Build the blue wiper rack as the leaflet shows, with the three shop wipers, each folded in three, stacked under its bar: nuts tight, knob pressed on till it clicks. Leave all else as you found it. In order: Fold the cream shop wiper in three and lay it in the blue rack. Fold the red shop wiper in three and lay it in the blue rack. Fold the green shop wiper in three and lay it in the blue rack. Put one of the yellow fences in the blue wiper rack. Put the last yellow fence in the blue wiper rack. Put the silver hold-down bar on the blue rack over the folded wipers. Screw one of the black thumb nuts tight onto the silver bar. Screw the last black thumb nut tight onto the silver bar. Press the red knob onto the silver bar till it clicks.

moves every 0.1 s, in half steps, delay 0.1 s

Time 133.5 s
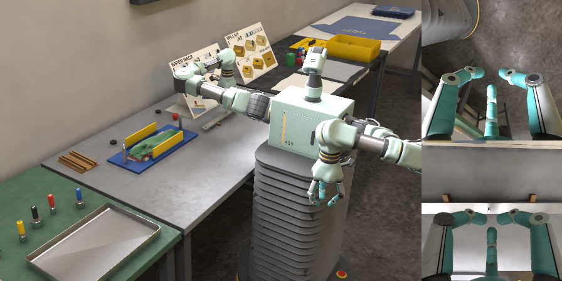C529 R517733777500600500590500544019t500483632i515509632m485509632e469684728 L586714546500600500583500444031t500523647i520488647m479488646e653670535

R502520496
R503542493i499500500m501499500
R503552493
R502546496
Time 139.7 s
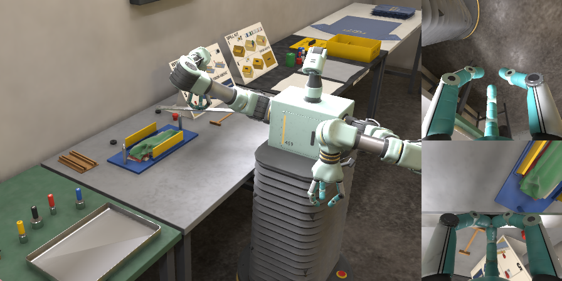C529 R485715719500600500417500556003t500490631i508505631m492504631e475650651 L586714545500600500583500444031t500523647i520488647m479488646e653670535

R458496469500450500500e527488463
R456498473500450500500e525488467
R452498475498452501500e521488478
R452498478498452501500e518492480
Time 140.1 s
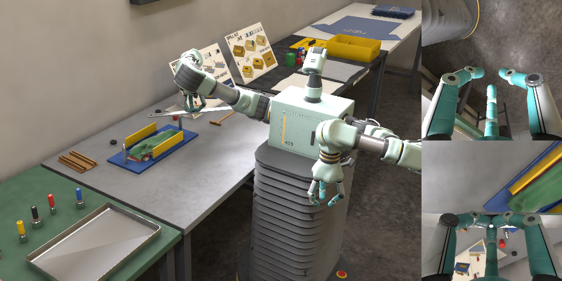C529 R477715713500600500404500527003t500490631i508505631m492504631e479648644 L586714545500600500583500444031t500523647i520488647m479488646e653670535

R450496479498452501500e515492484
R449496480501450502500e515492487
R449496480501450502500e513490491
R449498480500450500500e511490495
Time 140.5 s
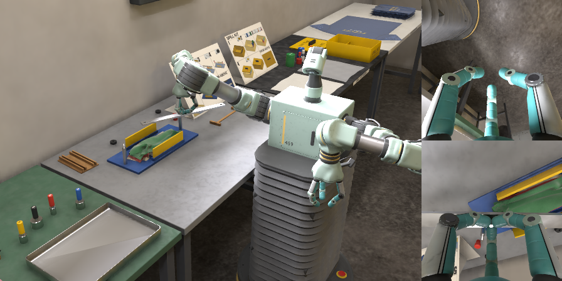C529 R467715709500600500400500496003t500490631i508505631m492504631e482646642 L586714546500600500583500444031t500523647i520488647m479488646e653670535

R450498479498450501500
R449498478498454501500
R450496479500466503500
R450496479501480502500
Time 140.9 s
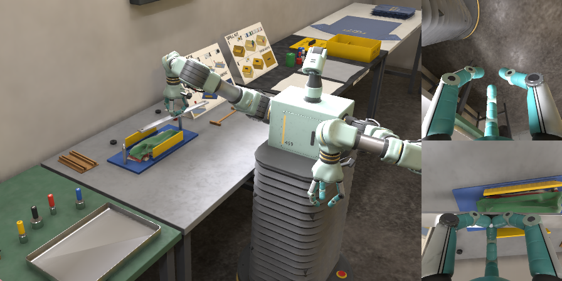C529 R457715705500600499406500465003t500490631i508505631m492504631e484644642 L586714546500600500583500444031t500523647i520488647m479488646e653670535

R450498479
R450498479500496500500
R450498479
R449498480
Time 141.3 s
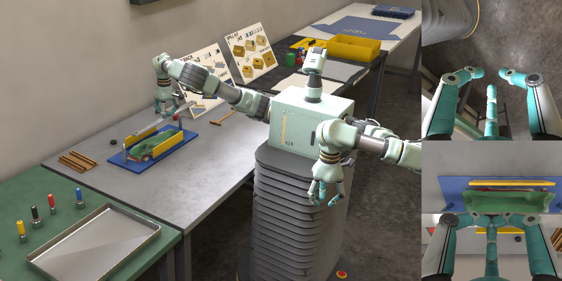C529 R448716701500600500410500457003t500490631i508505631m492504631e482646641 L586714545500600500583500444031t500523647i520488647m479488646e653670535

R449498480
R453498480t500511492i486489486m514490487e488516501
R468496486
hold
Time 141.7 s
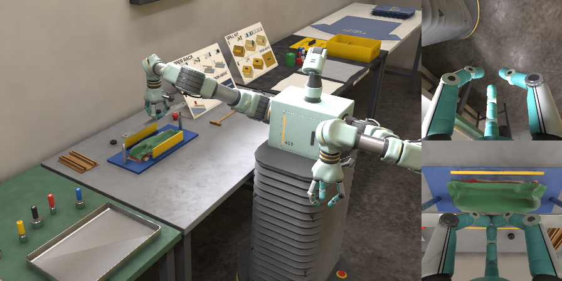C529 R438716697500600500410500456003t500490631i508504631m492504631e480650641 L586714546500600500583500444031t500523647i520488647m479488646e653670535

hold
hold
R503508500
R500520500500498503500
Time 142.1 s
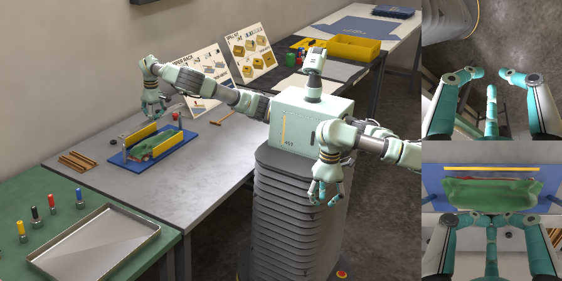C529 R436716696500600500410500456003t500490631i508504631m492504631e479650642 L586714546500600500583500444031t500523647i520488647m479488646e653670535

R500526500
R501522502
hold
R504502502
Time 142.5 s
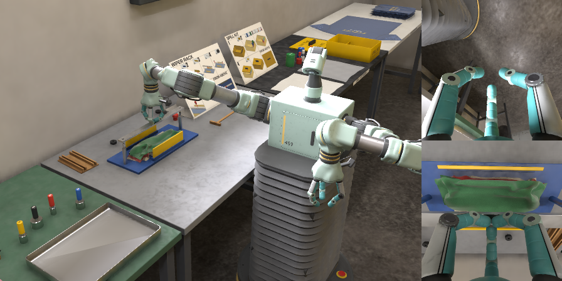C529 R436720696499600500410499456003t500490631i508504631m492504631e478653641 L586714545500600500583500444031t500523647i520488647m479488646e653670535

hold
R503496500
R503496500500498500500
hold
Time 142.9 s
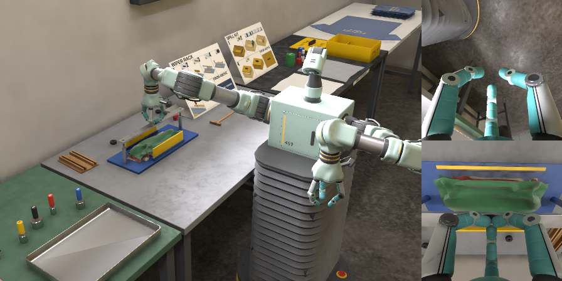C529 R436721696499600500410499456003t500490631i508504631m492504631e478654641 L586714546500600500583500444031t500523647i520488647m479488646e653670535

hold
R502498499
R502500499
R502502499
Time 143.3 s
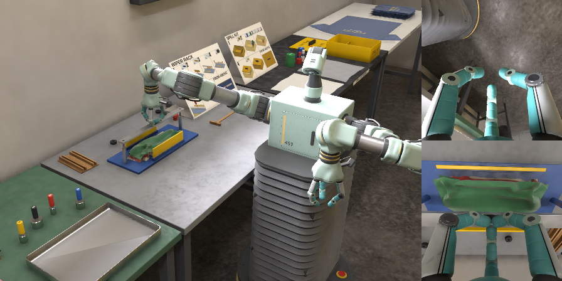C529 R436722696499600500411499455003t500490631i508504631m492504631e478653641 L586714546500600500583500444031t500523647i520488647m479488646e653670535

R503504500
R503508500
R503508500
R501506502
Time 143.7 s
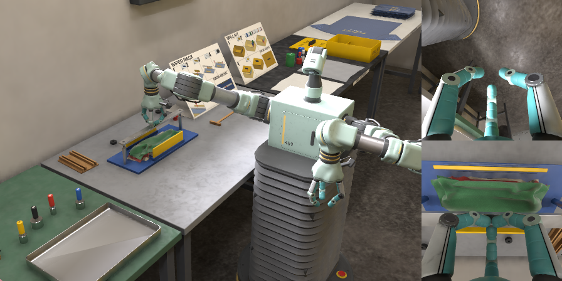C529 R436723696499600500411499455003t500490631i508504631m492504631e477655640 L586714546500600500583500444031t500523647i520488647m479488646e653670535

hold
hold
hold
R503504500
R503514500
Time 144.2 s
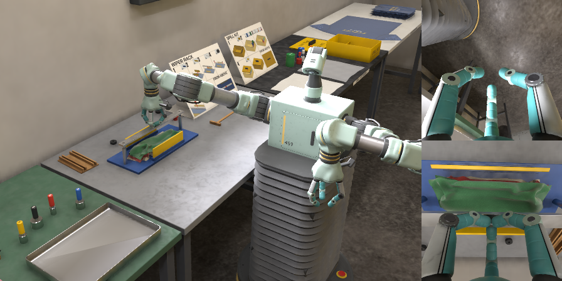C529 R436724696499600500411499455003t500490631i508504631m492504631e477656640 L586714546500600500583500444031t500523647i520488647m479488646e653670535

R503522500
R503520500
R503512500
hold
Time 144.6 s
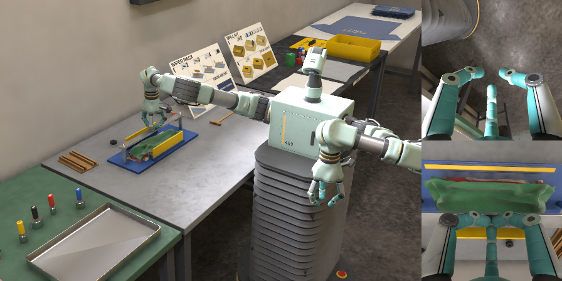C529 R436728695499600500411499455003t500490631i508504631m492504631e476658640 L586714546500600500583500444031t500523647i520488647m479488646e653670535

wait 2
Rt500506497i493494494m507495495
Rt500500501i499500500m501500500
Rt500498500i501501500m499501500
R501498502t500497500i503501500m497501500
R501498502t500496500i503502500m497502500
Rt500496500i504502500m496502500
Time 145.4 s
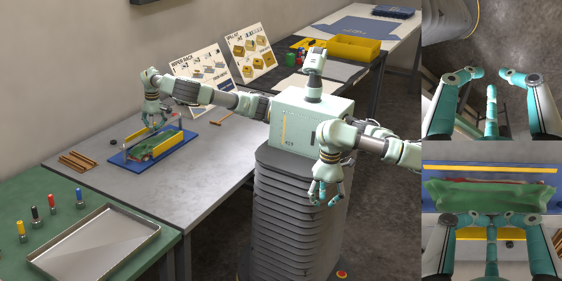C529 R436729695499600500411499455006t500488631i509505632m491505632e476659639 L586714545500600500583500444031t500523647i520488647m479488646e653670535

Rt500496500
Rt500497500m498501500
hold
R503494500
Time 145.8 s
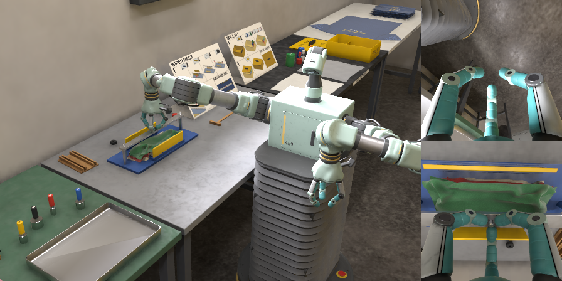C529 R436729696499600500411499455014t500483631i512507631m487507632e476659639 L586714546500600500583500444031t500523647i520488647m479488646e653670535

R503474500t500501500
R503450500i501500500m499501500e515466507
R501434502t500501501i501501501
R504434502t500500501i502501501m498501501
